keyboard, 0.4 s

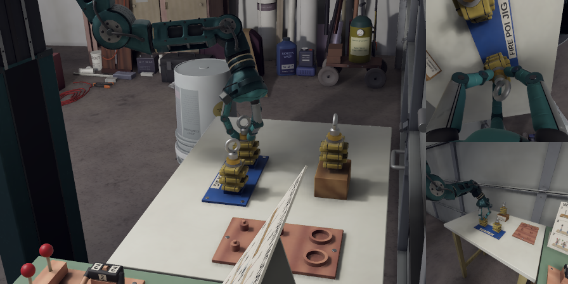R 51 557 1259, 0 100 0, -47 0 88, 22, tips 0 -16 150, 20 12 154, -16 9 151. Base. Camera 647, -2 42 91, 100 5 0

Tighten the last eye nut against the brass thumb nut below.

> z5 thumb 0 -10 4 index 16 9 6 middle -12 6 5
